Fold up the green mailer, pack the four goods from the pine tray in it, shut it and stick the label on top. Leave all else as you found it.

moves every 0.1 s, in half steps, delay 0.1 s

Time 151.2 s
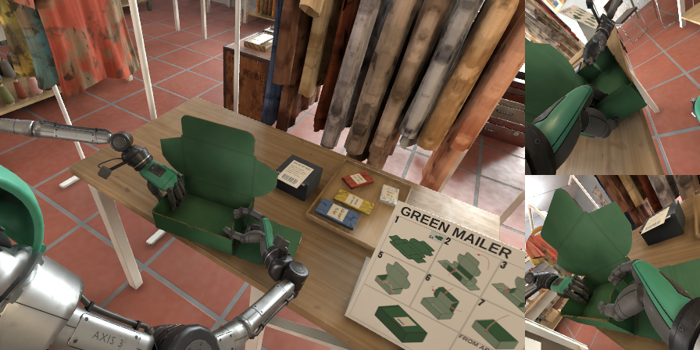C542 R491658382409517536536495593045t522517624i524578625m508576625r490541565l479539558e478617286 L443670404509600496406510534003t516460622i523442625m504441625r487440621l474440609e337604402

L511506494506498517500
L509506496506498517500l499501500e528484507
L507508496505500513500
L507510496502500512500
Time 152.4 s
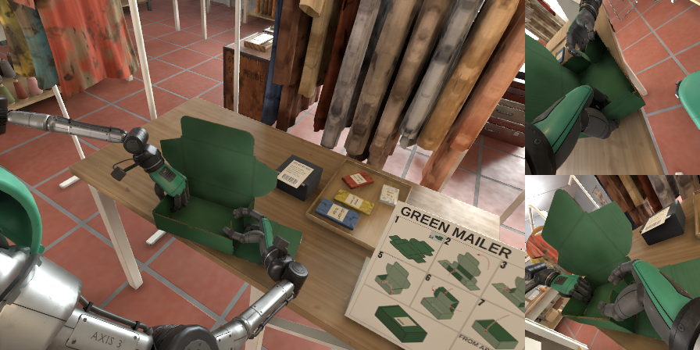C542 R491658382409517536536495593045t522517624i524578625m508577625r490541565l479539558e478617286 L444671403488599505406487532004t515463623i519445624m504444623r488443620l473443609e348599404

L502524502499500504500
L500526502
L498528502501500504500
L496532503
L496534503501500506500
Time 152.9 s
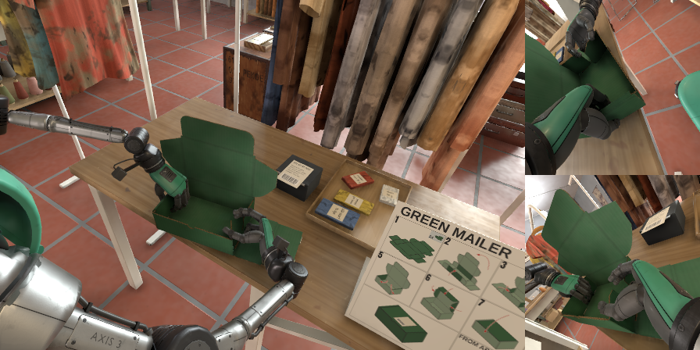C542 R491658382409517536536495593045t522518624i524578625m508578625r490541565l479539558e478617286 L444671403488599505406487532004t515463623i519445624m504444623r488443620l473443609e349599404

L495536503
L493538506499500506500
L493538506499500506500
L493538506
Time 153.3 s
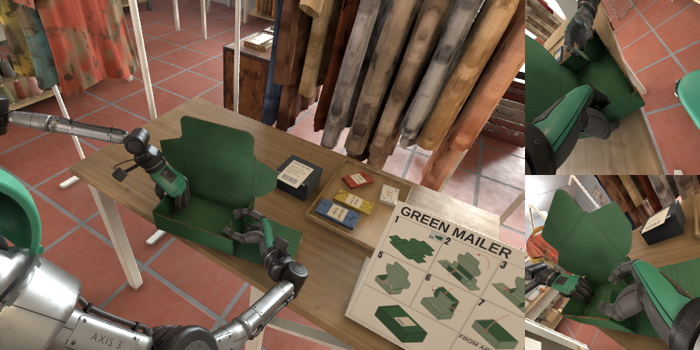C542 R491658382409517536536495593045t522518624i524578625m508578625r490541565l479539558e478617286 L444672403487599505407486532003t515463623i519445623m504445623r488443620l473443609e349599403

L491538506
hold
hold
hold
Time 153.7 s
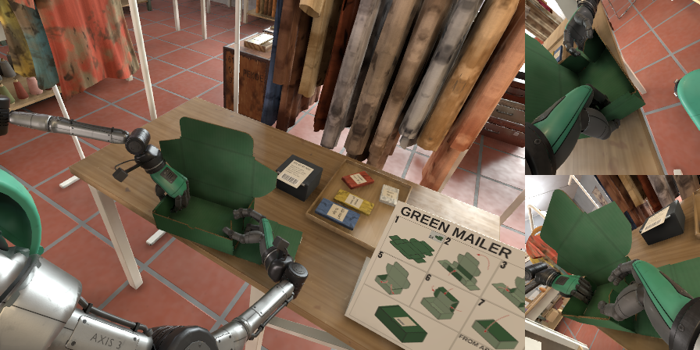C542 R491658382408517536536496593045t522518624i524578625m507577625r490541565l479539558e478617286 L444672403486599505407485533003t515463623i519445623m504445623r488443620l473443609e350599403

L493536506t503473488i501511496m500504499l500501500
L495534505t503477491i501508497m500503500
Lt502480493i501507498m500502500r499500500
L495532503t502482494i500506498m500501500
L496524503t501484494i500505498r500499501
Lt501485495
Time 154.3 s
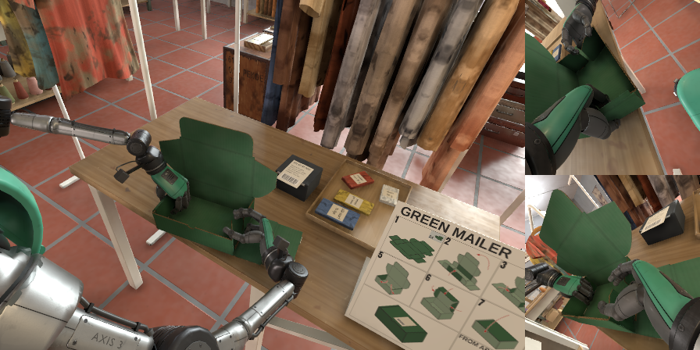C542 R491658382408517536536496593044t522518624i524578625m507576625r490541565l479539558e478617286 L445673403486599505407485532005t516464624i521445624m504444623r488443620l473444609e350599403

Li500504499m500501500
Lt501486495r500501500
Li500504499
Lt501487496i500503499
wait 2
L496516503494500501500
L496512503488500500500
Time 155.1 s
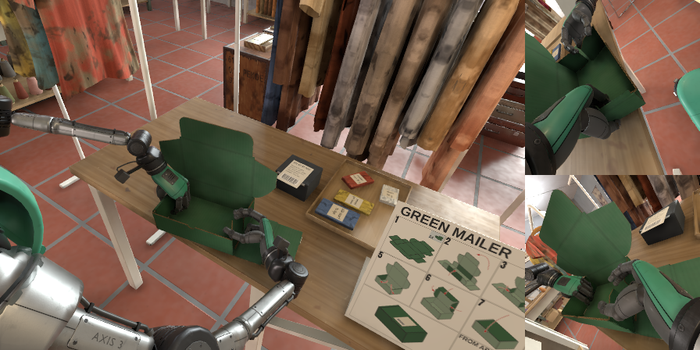C542 R491658382408517536536496593044t522518624i524578625m507576625r490541565l479539558e478617286 L445674403485599505407485532005t516464624i521445623m504444624r488443621l473444609e350599403

L499508504484500499500
L501506504483500497500
L500504502483500497500
L502502502483500497500
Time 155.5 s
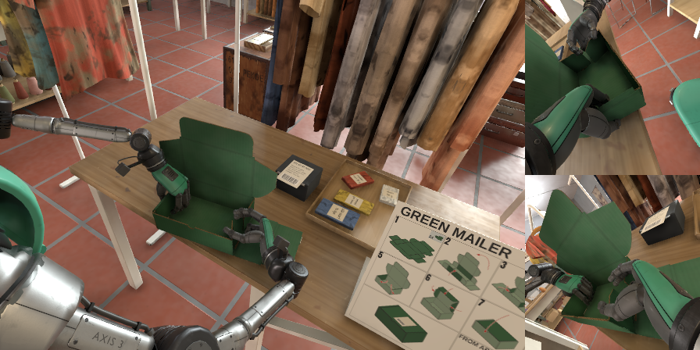C542 R491658382408517536536496593044t522517624i524578625m507575625r490541565l479539558e478617286 L444673404488599493406491534005t516464624i521444624m504443624r488443621l473444609e350600402

Lt501488496
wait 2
Lt502479492i499509497m501504499r500502499
Lt504468484i499515493m501507497r500503499l500501500
Lt504467484
R500510500 L504502499t504467483i499516493m500508497
R502492500 Lr500503499l500502500
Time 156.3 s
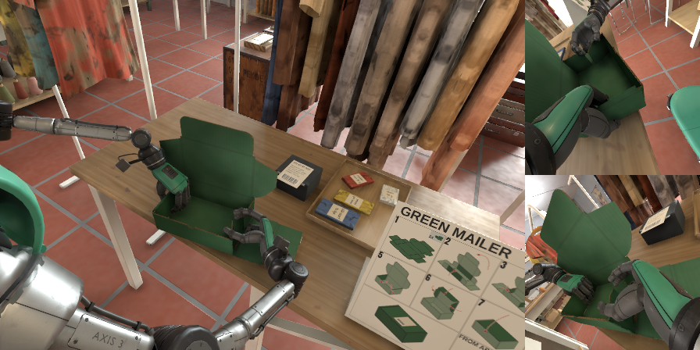C542 R491658382408517536536496593044t522517624i524578625m507575625r490541565l479539558e478617286 L444673404489599488406494534004t516463624i521445624m505444624r488444621l473445609e350601401

R504472499500500500500
R502460502501496494500
R499460504499492484500t499499500m500501500r500499501l500500501
R493470507496486472500
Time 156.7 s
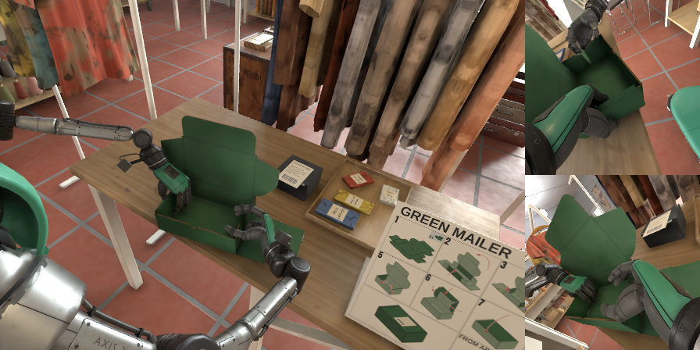C542 R492655382408518536536496593046t516516624i524578625m506577625r490541565l479539558e480616282 L445673404489599488406494534003t516462623i520444624m504444624r487444621l473445609e351601401

R490476512495482464500
R488480513494480460500
R486482513494480460500 L498502500
R486482513494482460500e529468500
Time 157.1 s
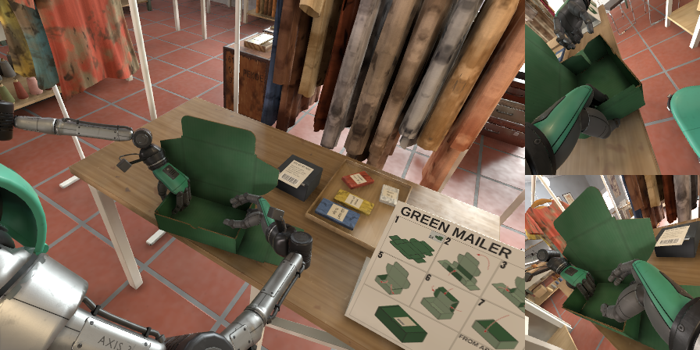C542 R490649384413543523522492597047t515516624i524578625m506578625r490540566l478539559e485610281 L445673404489599488406494534003t516462623i520444624m504444624r487444621l473446609e351601401

R486482513496482460500e527466501
R484482511496480462500
R479484508499478464500
R473488506505478466500
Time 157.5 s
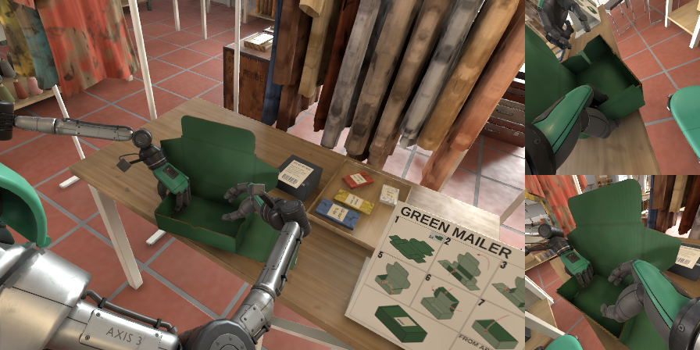C542 R487646386427568509505491600047t515516624i524578625m506578625r490540566l478539559e490604281 L445673404489599488406494534003t516462623i520444624m504444624r487444621l473446609e351601401

R466490503512478469500
R461494500518476470500
R459498498521472471500
R457498499521472473500
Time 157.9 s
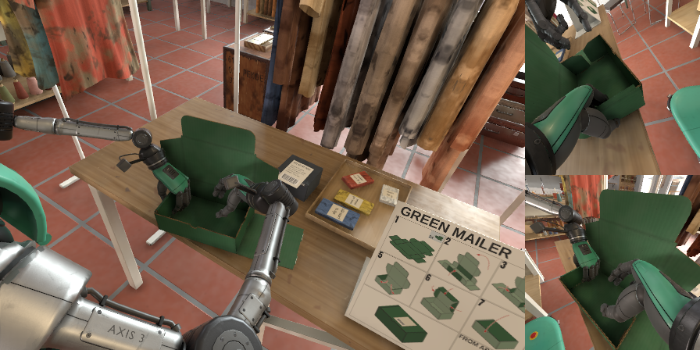C542 R481644386445584505485484598047t515516624i524578625m506578625r490540566l478539559e492602280 L445673404489599488406494534003t516462623i520444624m504444624r487444621l473446609e351601401

R457498499521474473500
R456498497521472473500
R454498497521472473500 Lt503468484i500518492m501509496l501500500
R453504499521472475500
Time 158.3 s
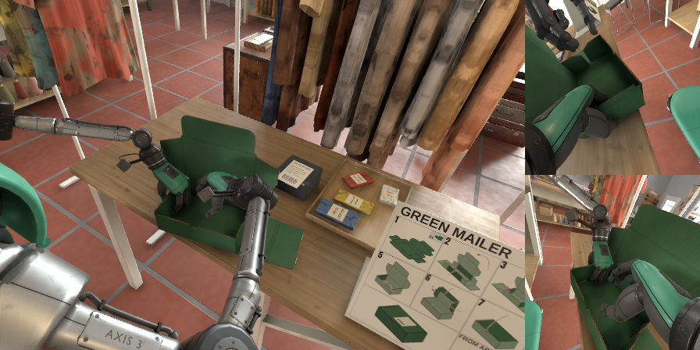C542 R472644386463592510461475588047t515516624i524578625m506578625r490540566l478539559e491602278 L445673404489599488406494534003t516462623i520444624m504444624r487444621l473446609e351601401

R449508502524474477500
R442512506526474478500
R437518509527472480500
R435524513527472482500
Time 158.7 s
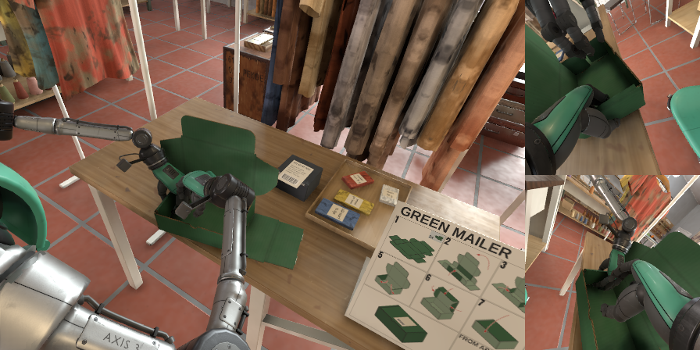C542 R461646387477595521439469573047t515516624i524578625m506578625r490540566l478539559e489604277 L445673404489599488406494534003t516462623i522444624m505444624r487444621l473445610e351601401

R440524516525476485500
R460528514518482490500
R482528512509490494500
R493518507
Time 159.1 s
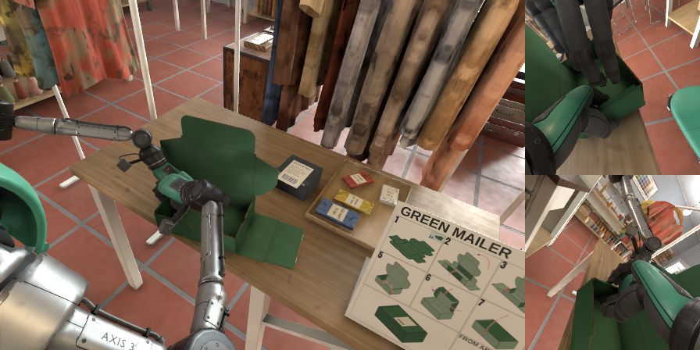C542 R449651390483592535424466555047t515516624i524578625m506578625r490540566l478539559e485610280 L445673404489599488406494534003t516462623i522444624m505444624r487444621l473445610e351601401

R498504502502500500500
hold
hold
hold
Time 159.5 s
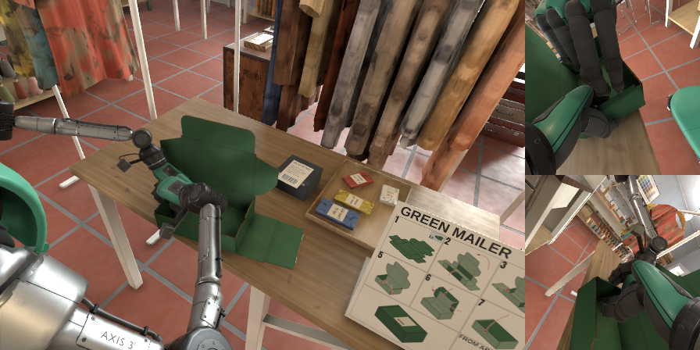C542 R449654391484592536422466553047t515516624i524578625m506578625r490540566l478539559e484611280 L445673404489599488406494534003t516462623i522444624m505444624r487444621l473445610e350601401

R500500502
hold
R503502505500496500500 Lm500509495r501502500l500501499
R505504505
R505504505500498500500
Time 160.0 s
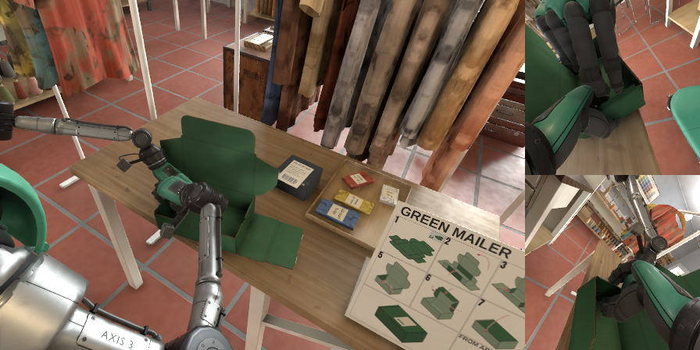C542 R449654392483592536422465552047t515516624i524578625m506578625r490540566l478539559e484612281 L445673404489599488406494534003t516462623i522444624m505444624r488444621l473445609e351601401

R503506504500498500500
R500508502
R500510500
R500510500
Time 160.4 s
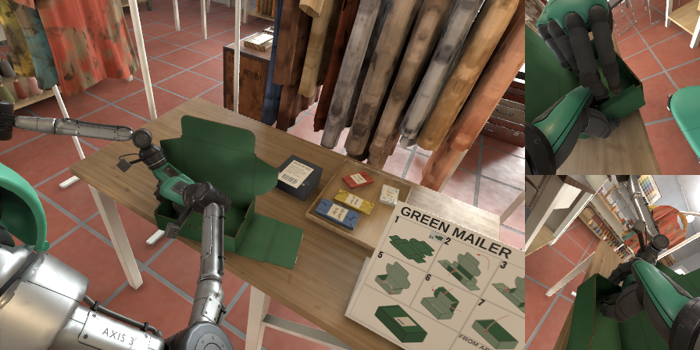C542 R450655392483592536421465551047t515516624i524578625m506578625r490540566l478539559e483612283 L445673404489599488406494534003t516462623i522444624m505444624r488444621l473446609e351601401

R500512498
R500516498i500500501
R500520500
R500524500i501499501
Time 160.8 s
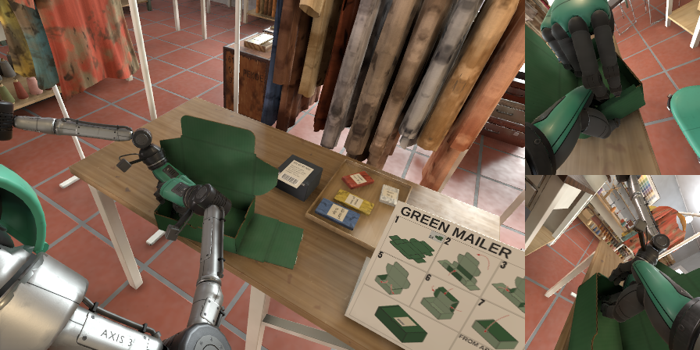C542 R450656392482591536421464550048t515516624i523579625m506578625r490540566l478539559e483613282 L445673404489599488406494534003t516462623i522444624m505444624r488444621l473446609e351601401

R500524500
R500524500i501497501
Ri501496501 Li498519491l501500500
Ri500495501
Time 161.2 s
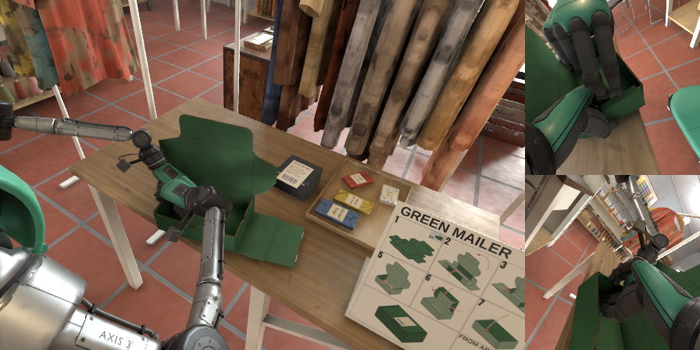C542 R450656392481591537422463550049t515515624i524582625m506578625r490540566l478539559e482613282 L445673404489599488406494534003t516463623i522444624m505444624r488444621l473446609e351601401

Ri500493500 Lt503468484l499500500
Ri500492500
Ri500491500 L500502500498500500500
Ri500491500
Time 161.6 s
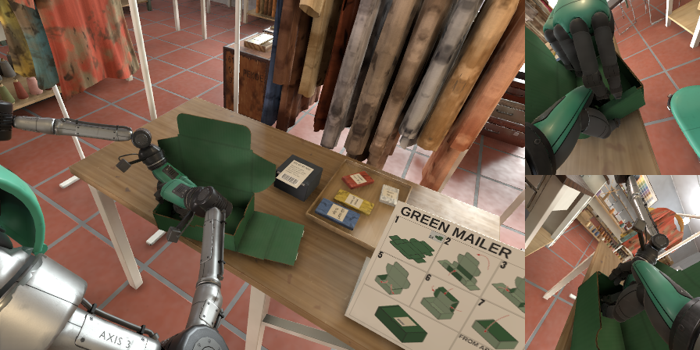C542 R450656392480591537422462550050t515515624i524582625m506578625r490540566l478539559e482613282 L445673404489599488406494534003t516463623i521444624m505444624r488444621l473446609e350601401

Ri500490500
R500526500
R500528500i500489500
R500532500i500489500
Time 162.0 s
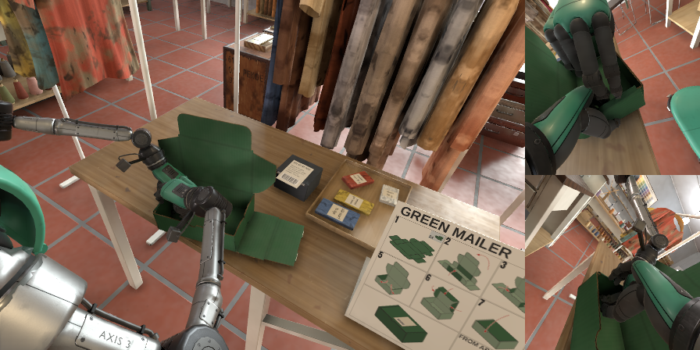C542 R449656393480591537422462550049t515515624i524581625m506578625r490540566l478539559e482613282 L445673404489599487406494534003t516463623i521444624m505444624r488444621l473445609e350601401

R502536500i500488500
R502538500
R502542500i499486499 L502502500
hold
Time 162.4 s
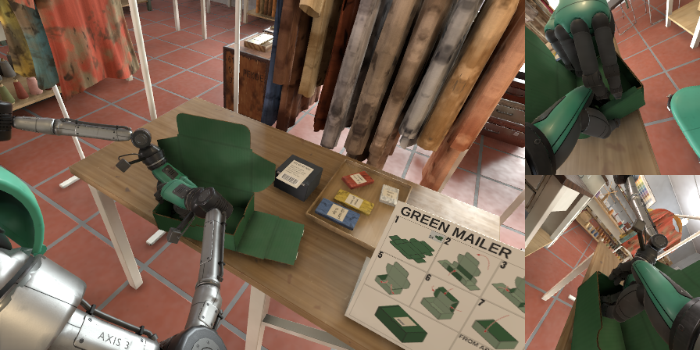C542 R449657393479590538422461550050t515515624i524582625m506578625r490540566l478539559e482614282 L445673404489599488406494534004t516463623i521444624m505444624r488444621l473445609e351601401

R502542500i499484499
Ri499482499
Ri499481499
Ri499479499
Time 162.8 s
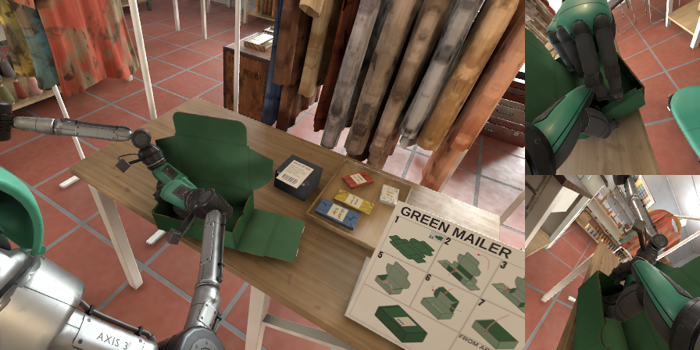C542 R449657393478590538423460549051t515515624i524584625m506578625r490540566l478539559e481614282 L445673404489599488406494534004t516463624i521445624m505444624r488444621l473445609e351602401

Ri499478499
R504540499i499477498
Ri499476498
Ri499475497
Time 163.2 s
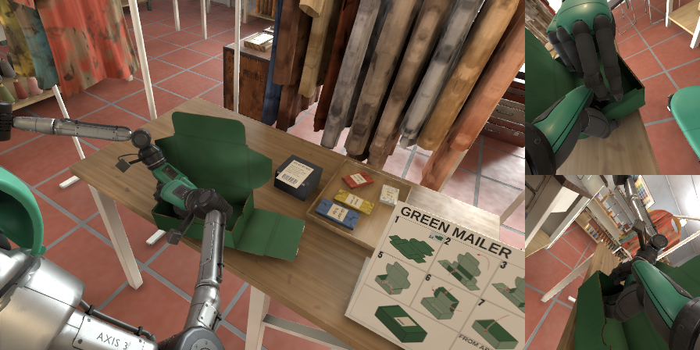C542 R449657393478590539423460549051t515515624i524584625m506578625r490540566l478539559e481614282 L445673404489599488406494534004t516463624i521445624m505444624r488445621l473445609e350602401

Ri498474497
Ri498473497 L502504500t503474488i499515493m500506497r499500500
Ri498472496 L502506500t502479492i499512495m500505498
Ri498472496 L502508500t501482494i499510496m500504499r500499501
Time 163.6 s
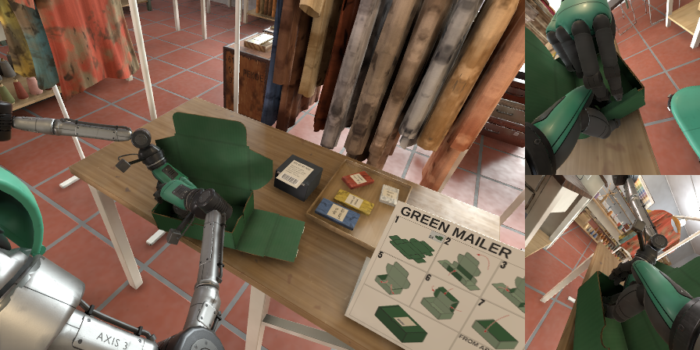C542 R449657393478590539423460549050t515515624i524583625m506578625r490540566l478539559e481614282 L445673404489599488406494534004t516463624i521445624m504444624r488445621l473445609e351602401

Ri498472496 L500510502t501485495i499509497m500503499
L500510502t501486495i500508497
Ri499476496 L500512502t501488496i500507497m500502499
L500514502t501489496
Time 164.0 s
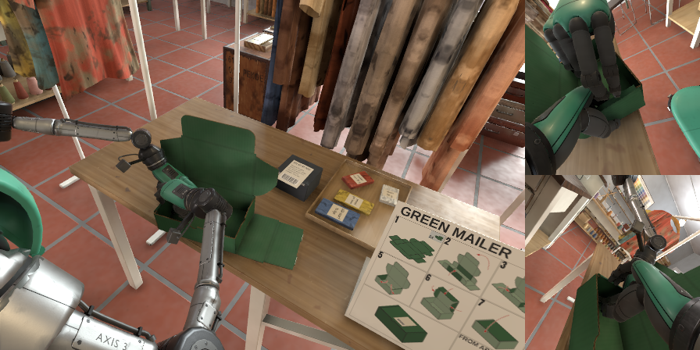C542 R449656393478589539423460549047t515515624i523577625m506578625r490540566l478539559e481614282 L445673403489599488406494534004t516463624i520444625m504444624r488444622l472445609e351602401

Lt501490497
Ri499478496 Li500506498
Ri500479496 Lt501490497m500501500
Li500505498
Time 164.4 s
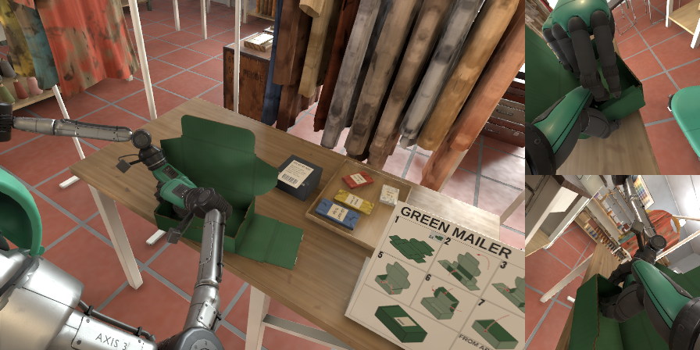C542 R449656393478589539423460549047t515515624i523576625m506578625r490540566l478539559e481614282 L445673403490599488406494534005t516464624i521444624m504444624r488445621l472445609e351602401

Ri500480496 L498514502498500502500t500491497
hold
hold
R504536497i499481497
R504524497e511490502
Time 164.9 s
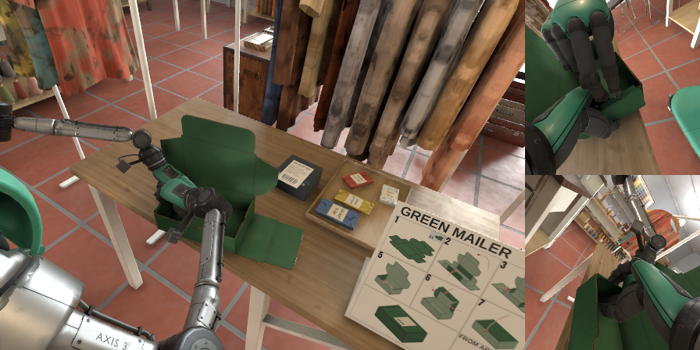C542 R449656393478590539423460550047t515515624i524576625m506578625r490540566l478539559e481614282 L445673403490599488406494534005t516464624i521444624m504444624r488445621l472445609e351602401

R504514497i500482497
R505504495i500483497
R505496493493504493500i500485497
R505488493493512493500
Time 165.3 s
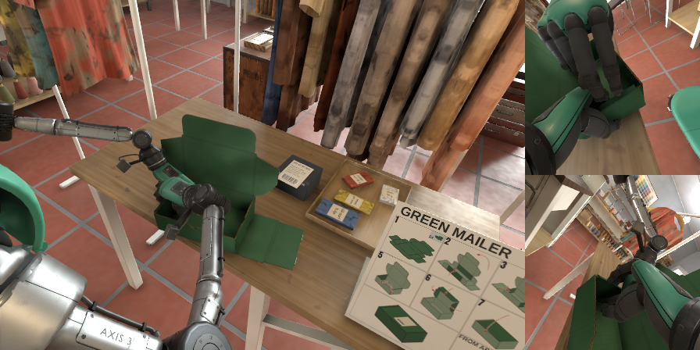C542 R449655393481591536422463551044t515515624i525572625m506578625r490540566l478539559e483612283 L445673403490599488406494534005t516464624i521444624m504445623r488445621l472445609e351602401

R501482494493522493500i499502500
R498480490490530492500i500515502 Lm500500501r499497501
R496480489491532494500i500516502
R494482491493534495500i500511501
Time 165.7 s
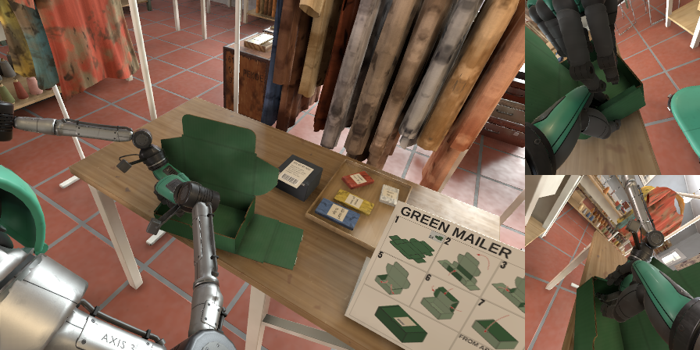C542 R449651390492594533431471567044t515515624i524571624m506578625r490540566l478539559e486609279 L445673403489599488406494534005t516465624i521445624m504445623r488445621l472445609e351602401

R494486493495536497500
R493492493498536500500
R491498494501534504500
R489500494503534505500
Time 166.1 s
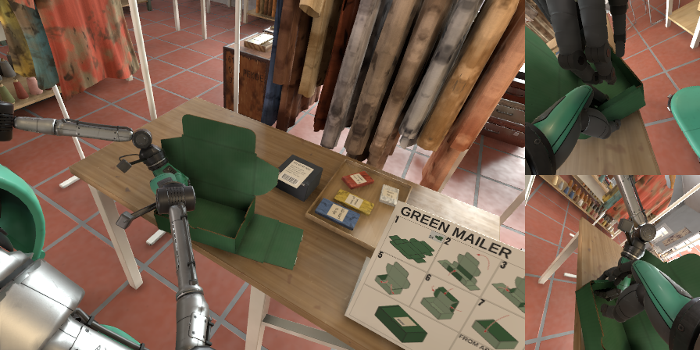C542 R448649388501595531451473583048t515515624i523578625m506578625r490540566l478539559e485609274 L445673403489599488406494534005t516465624i521445624m504445623r488445621l472445609e351602401

R489502496505536505500
R489506496505536505500t500501500
R492514500509530506500i500499500m500499500
R495524503516524509500t500503500i500498500m500498500
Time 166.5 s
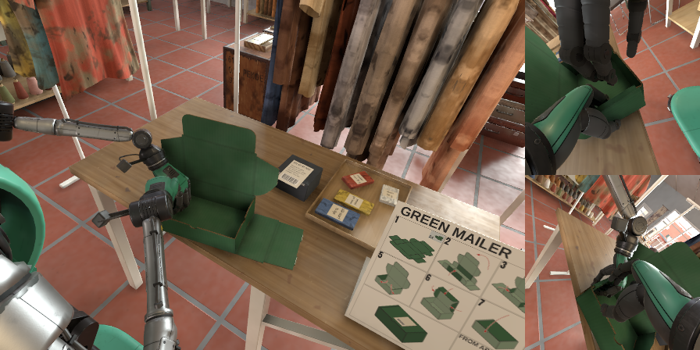C542 R446649387504594534476468592047t515516624i523578625m506578625r490540566l478539559e474617268 L445673403489599488406494534005t516465624i521445624m504445623r488445621l472445609e351602401

R495530505520516510500t500504500
R495534505520510508500t501512499i500495500m500495499r500501498l501500498
R499526506513506505500t500503500i500496500m500496500r500500501l501500500
R501516506t500498500i500496500m500496500r500500501l500500501
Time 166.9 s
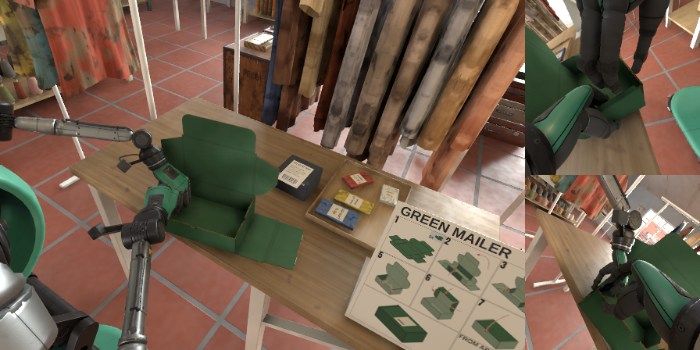C542 R445655388502589546489455588037t516523624i523574625m506574625r490540565l479539558e462622262 L445673403489599488406494534005t516465624i521445624m504445623r488445621l472445609e351602401

R501508506502500500500t499500500i500499500m500500501l500500501
Rt501514497i500494499m500495498r500501498l500500499
R499502504t501519496i499493499m500494498r500500497l500500497
R499502506t500510498i500496499m500497499
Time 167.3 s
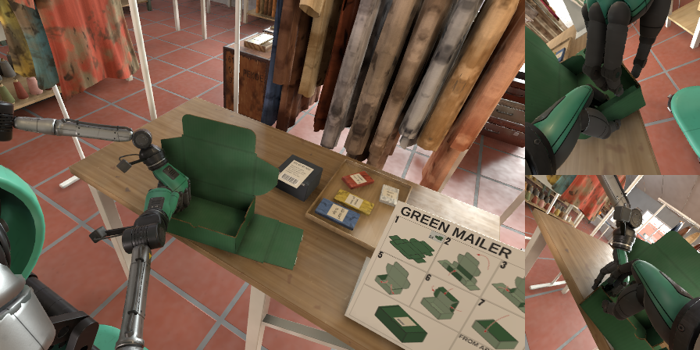C542 R445656389502588548489453588029t516526623i524571625m506570624r490540565l479539559e461623261 L445673403489599488406494534005t516465624i521445624m504445623r488445621l472445609e351602401

Rt499501501i500498500m500500501r500500497l501500497
R501504506l500501498
Rt500503500i500498500
R501504506i500498500m500499500r499501499
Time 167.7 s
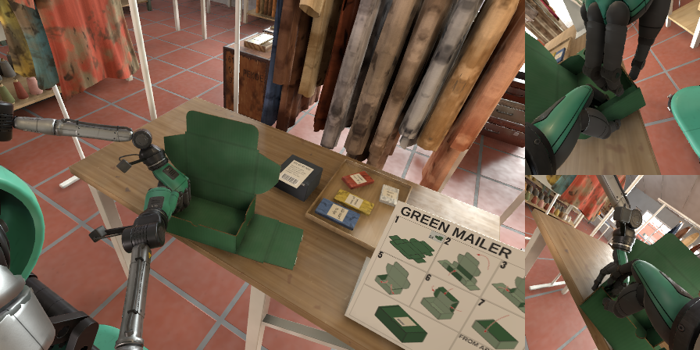C542 R444656389502588548489453587027t516527624i523570625m506569624r490540561l478540555e460623262 L445673403489599488406494534005t516465624i521445624m504445623r488445621l472445609e351602401

Rr499501499l500500499
Rr500501498
Rt499502499i501500500m500501500r500501498 Lt501490497m500499501
R501508504t499501500r500500499
R501512504t499500500i500501500m500502500r500500501
R500516502r500499502l501500501
R500520502t499500500r500500502l501500502
